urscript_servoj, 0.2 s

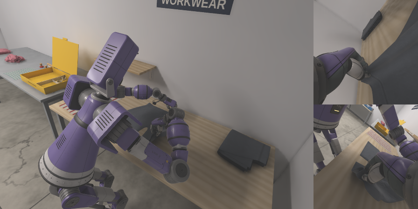R joints 66 50 -30 126 98 -93 -43, 354 -134 938, 0 0 -100, -25 97 -1, 1, tips 16 44 123, 22 60 124, 4 58 126, -13 55 121. L joints 93 25 -68 65 76 -38 -40, 704 56 869, 40 -2 -91, -42 88 -20, 2, tips 16 -36 125, 22 -54 125, 8 -51 127, -12 -47 122. Torso joints 399. Base. Camera -180 -687 1639, 58 62 -53, 76 -65 7
servoj([1.1441, 0.8729, -0.5253, 2.1955, 1.7131, -1.6158, -0.7559]) # right
rq_move(253) # right
set_thumb([0.016, 0.044, 0.123]) # right
set_index([0.022, 0.060, 0.124]) # right
set_middle([0.004, 0.058, 0.126]) # right
set_ring([-0.013, 0.055, 0.121]) # right
servoj([1.6310, 0.4410, -1.1808, 1.1294, 1.3194, -0.6605, -0.6917]) # left
rq_move(251) # left
set_thumb([0.016, -0.036, 0.125]) # left
set_index([0.022, -0.054, 0.125]) # left
set_middle([0.008, -0.051, 0.127]) # left
set_ring([-0.012, -0.047, 0.122]) # left
set_torso([0.399])
set_base([0.000, 0.000, 0.0000])

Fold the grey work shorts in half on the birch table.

servoj([1.1449, 0.8711, -0.5252, 2.1984, 1.7153, -1.6156, -0.7495]) # right
rq_move(255) # right
set_thumb([0.019, 0.069, 0.110]) # right
set_index([0.021, 0.046, 0.119]) # right
set_middle([0.005, 0.047, 0.121]) # right
set_ring([-0.012, 0.055, 0.121]) # right
servoj([1.6302, 0.4438, -1.1788, 1.1323, 1.3224, -0.6614, -0.6933]) # left
rq_move(255) # left
set_thumb([0.019, -0.070, 0.109]) # left
set_index([0.020, -0.037, 0.117]) # left
set_middle([0.005, -0.038, 0.120]) # left
set_base([0.000, 0.000, -0.0001])
